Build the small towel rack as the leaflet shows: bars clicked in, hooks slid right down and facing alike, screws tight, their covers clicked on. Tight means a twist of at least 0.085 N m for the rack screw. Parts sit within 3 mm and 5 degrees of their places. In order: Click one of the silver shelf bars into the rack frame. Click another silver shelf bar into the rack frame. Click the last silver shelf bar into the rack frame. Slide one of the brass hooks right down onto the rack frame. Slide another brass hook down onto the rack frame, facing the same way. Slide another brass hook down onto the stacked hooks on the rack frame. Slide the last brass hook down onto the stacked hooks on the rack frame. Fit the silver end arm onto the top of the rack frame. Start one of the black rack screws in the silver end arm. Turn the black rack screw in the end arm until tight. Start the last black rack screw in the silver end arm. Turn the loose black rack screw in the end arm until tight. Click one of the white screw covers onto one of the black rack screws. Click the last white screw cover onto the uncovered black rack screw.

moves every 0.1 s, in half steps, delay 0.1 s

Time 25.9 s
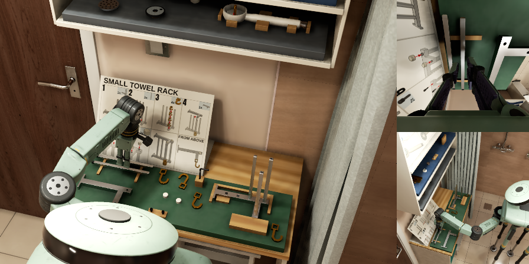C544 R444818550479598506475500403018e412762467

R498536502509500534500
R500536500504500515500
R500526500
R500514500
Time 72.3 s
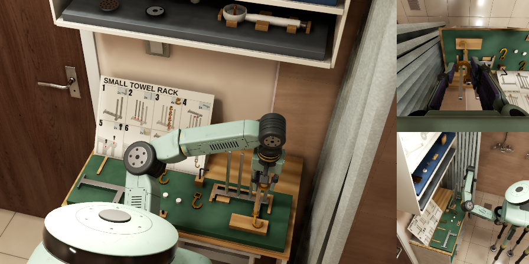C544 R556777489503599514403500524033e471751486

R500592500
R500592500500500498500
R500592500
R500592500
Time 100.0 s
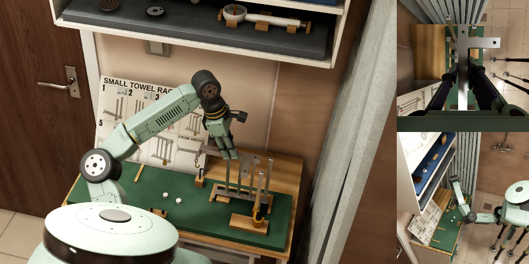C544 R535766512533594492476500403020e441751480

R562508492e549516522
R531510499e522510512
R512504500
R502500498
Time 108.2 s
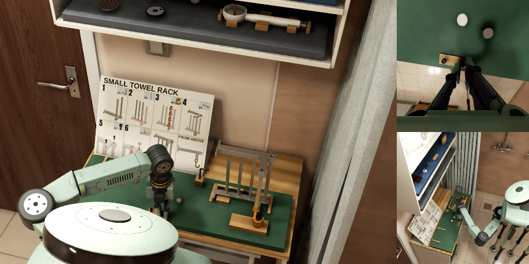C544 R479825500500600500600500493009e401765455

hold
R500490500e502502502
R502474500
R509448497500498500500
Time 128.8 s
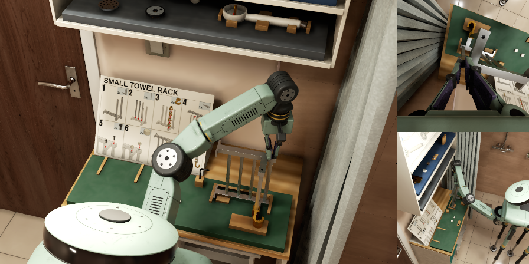C544 R564769516500600500400500507008e490749484

R504502499500622500500e505496497
R502502498500584500500
R500502500500538500500
hold
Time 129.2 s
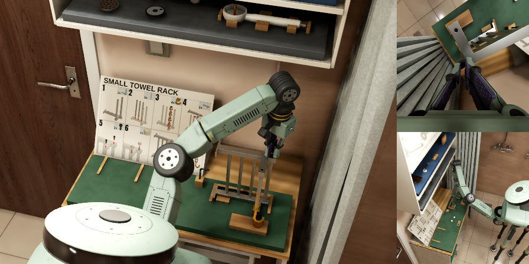C544 R565769515500600500429500570008e491749483

hold
R500502502500498500510
R500502502500498500508
hold
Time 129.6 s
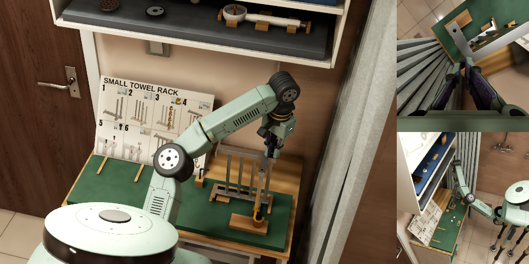C544 R565769515500600500430500571010e491749483

hold
R500502500500496500500
R498500500500460500500
R496500501500412500500
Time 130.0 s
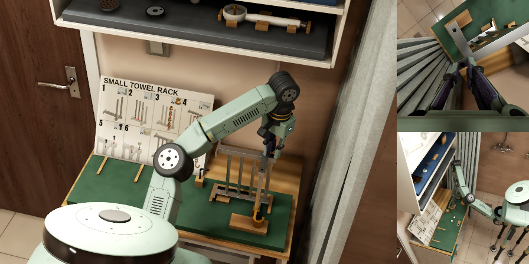C544 R565769516500600500427500569017e491749483

R493500503500382502500
R493500503500374502500
R496500501500376500500
R494500499500374500500
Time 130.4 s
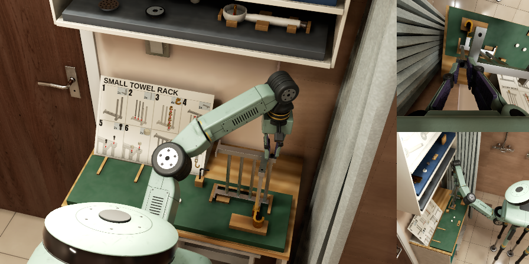C544 R564769516500600500400500494017e490747482

R492500497500374500500
R495500495500376500500
R497500495500374500500
R497500493500376500500e490488496
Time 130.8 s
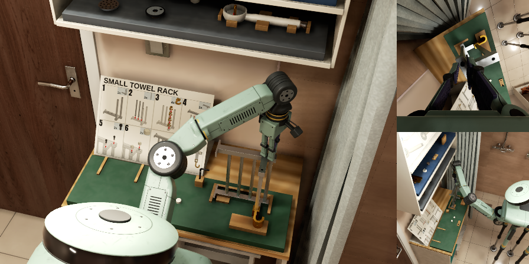C544 R562769515500600500443500418017e487744481

R497500493500374500500e492496499
R499500494500376500500e496500501
R501500494500378500500e500500500
R503500494500376500500e500500500
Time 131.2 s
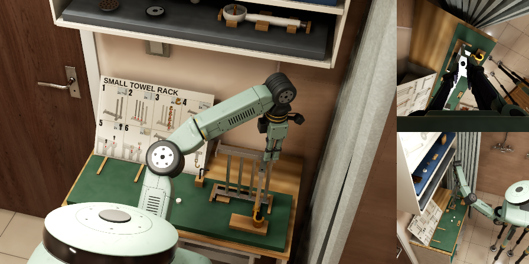C544 R562769514500600500529500404017e486742480

R505500495500376500500e502500500
R505500495500374500500e504500501
R507500497500374500500e506500499
R506500499500376500500e506500499
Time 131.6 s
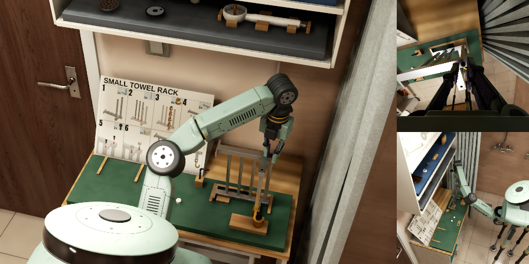C544 R563769513500600500593500462017e486742480

R506500501500374500500e508500499
R506500501500376500500e508502499
R506500503500378500500e508502499
R506500503500376500500e508500499
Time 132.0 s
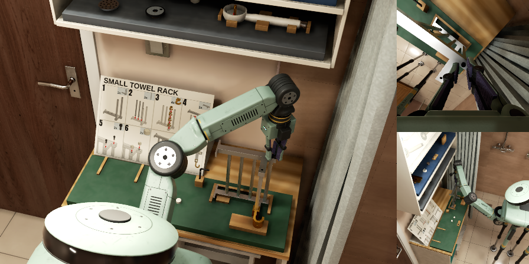C544 R564769513500600500587500549017e487742480

R505500505500376500500e508500499
R503500507500380500500
R501500504500416500500e504500499
R500498500500462500483
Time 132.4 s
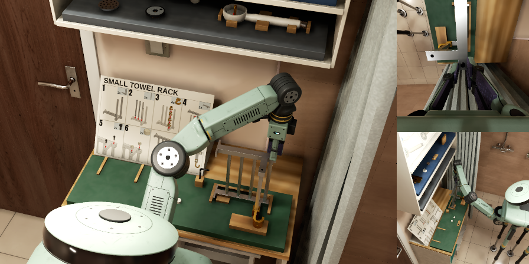C544 R565769514500600500519500598017e489742479

R500500500
hold
hold
hold
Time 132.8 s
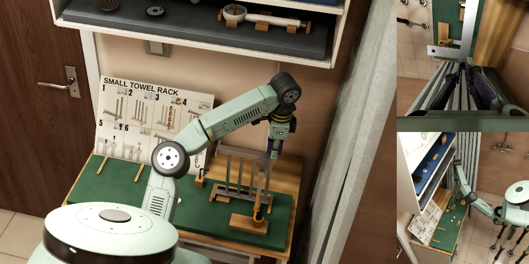C544 R565769514500600500511500599009e489742479

hold
hold
hold
R500500500500504500500
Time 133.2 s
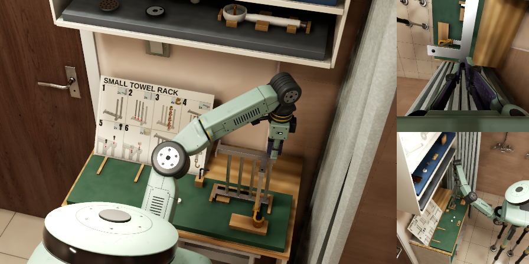C544 R565769514500600500511500599009e489742479

R500500498500540500500
R499500496500588500500
R497500493500616500500
R497500493500624500500
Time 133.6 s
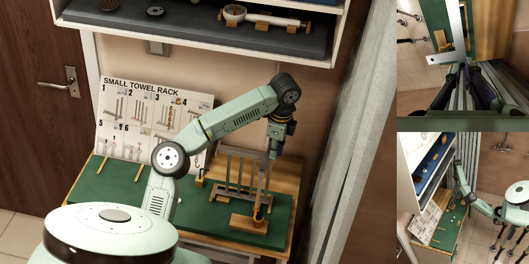C544 R565769514500600500540500592009e489743480

R495500495498624500500
R494500497498624500500
R492500497500624500500
R492500499500626500500
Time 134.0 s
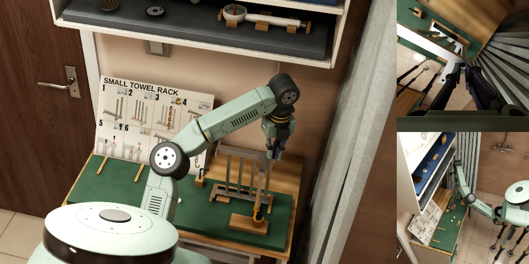C544 R564769513500600500599500516009e488746482

R492502501500626500500
R493502503500624502500e499508506
R493502505500624502500e498502502
R495502505500624502500e498500500
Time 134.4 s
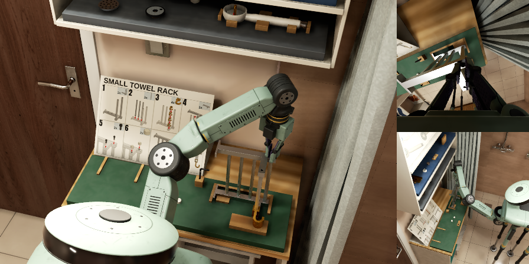C544 R563769513500600500574500433009e488749484

R495502507500626500500e498500500
R495502507500626500500
R497502508500626502500e502500498
R499502508500624502500e505496497
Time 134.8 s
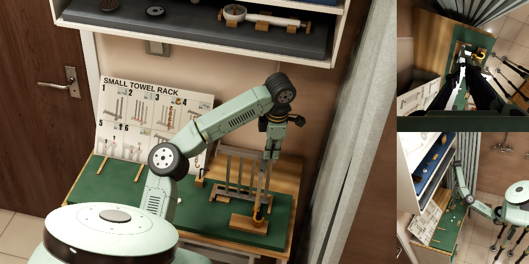C544 R562769514501600500493500400009e487749484

R499502508500626502500e505496497
R501502506500622500500e504500499
R501502506502622500500
R503500505502624500500e506500499
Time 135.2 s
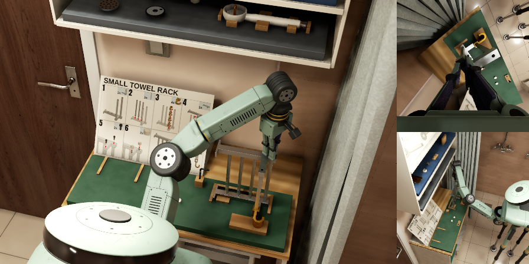C544 R563769515501600499418500443009e489749484

R503500505502624500500
R504500503500626500500e507496497
R504502501500624500500
R504502499502622500500e505496497
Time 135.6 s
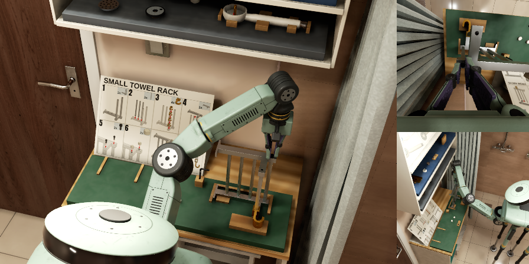C544 R564769516500600499404501529009e490749484

R502500500502582500500
R502500500502536500500
R500500502
R500500502500500500500
